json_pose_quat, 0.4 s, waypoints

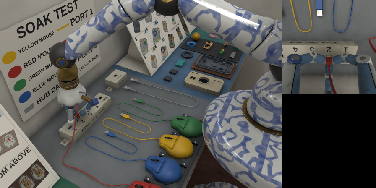R 625 186 49, 3 -2 -100, 50 86 0, 14, tips 0 -18 132, 14 11 131, -8 4 127. Base. Camera 131 616 675, 37 -66 -65, -87 -49 0
{"arm": {"position": [0.625, 0.186, 0.049], "rotation": [0.020, 0.260, 0.965, -0.007], "gripper": 0.014, "thumb": [0.000, -0.018, 0.132], "index": [0.014, 0.011, 0.131], "middle": [-0.008, 0.004, 0.127]}, "base": [0.000, 0.000, 0.000]}

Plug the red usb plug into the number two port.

{"arm": {"position": [0.624, 0.186, 0.051], "rotation": [0.020, 0.264, 0.964, -0.007], "gripper": 0.019, "index": [0.015, 0.009, 0.132], "middle": [-0.015, 0.008, 0.131]}}
